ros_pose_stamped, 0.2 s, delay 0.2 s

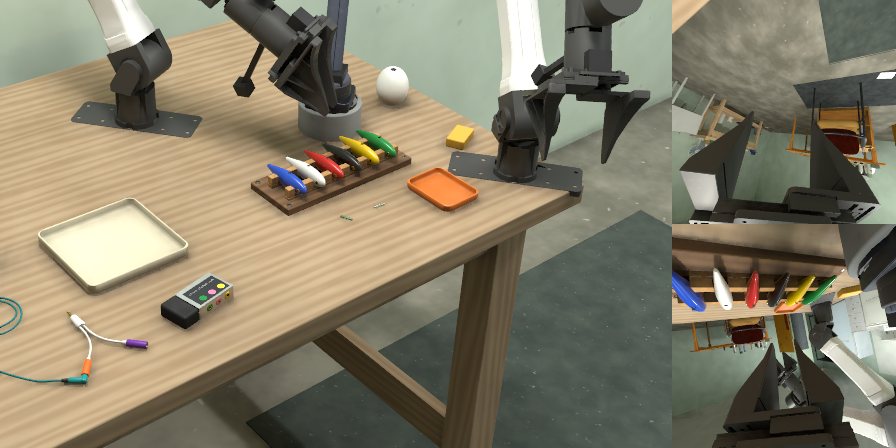R 125 18 108, 17 84 -52, -98 20 1, 26. L 268 370 165, 61 12 -78, -26 96 -6, 75. Camera 1527 302 886, -81 -15 -57, -21 98 3
right_pose: {position: {x: 0.1254, y: 0.0180, z: 0.1076}, orientation: {x: -0.550, y: 0.675, z: 0.312, w: 0.379}}
right_gripper: {position: 0.0258}
left_pose: {position: {x: 0.2681, y: 0.3698, z: 0.1647}, orientation: {x: -0.136, y: 0.934, z: 0.015, w: 0.330}}
left_gripper: {position: 0.0750}

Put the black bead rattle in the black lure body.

right_pose: {position: {x: 0.1242, y: 0.0142, z: 0.1113}, orientation: {x: -0.551, y: 0.676, z: 0.312, w: 0.377}}
